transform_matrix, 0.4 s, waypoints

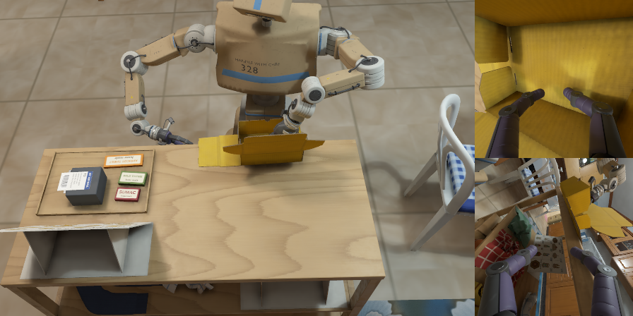R 364 -291 791, 27 96 -10, 36 0 93, 54, tips 0 -36 146, 0 35 147. L 419 47 874, 11 -41 -90, -22 88 -43, 30, tips 0 24 146, 0 -23 146. Base. Camera 1399 56 2163, -58 -9 -81, -10 99 -4
right matrix: -0.893 0.358 0.272 0.364 0.291 0.000 0.957 -0.291 0.343 0.934 -0.104 0.791; gripper: 0.054; thumb: 0.000 -0.036 0.146; index: 0.000 0.035 0.147
left matrix: -0.970 -0.218 0.107 0.419 -0.243 0.878 -0.413 0.047 -0.004 -0.426 -0.905 0.874; gripper: 0.030; thumb: 0.000 0.024 0.146; index: 0.000 -0.023 0.146
base: 0.000 0.000 0.000

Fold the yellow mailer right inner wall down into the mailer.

right matrix: -0.893 0.359 0.271 0.364 0.291 0.000 0.957 -0.278 0.344 0.933 -0.104 0.792; gripper: 0.055
left matrix: -0.970 -0.218 0.107 0.418 -0.243 0.878 -0.413 0.047 -0.004 -0.426 -0.905 0.871
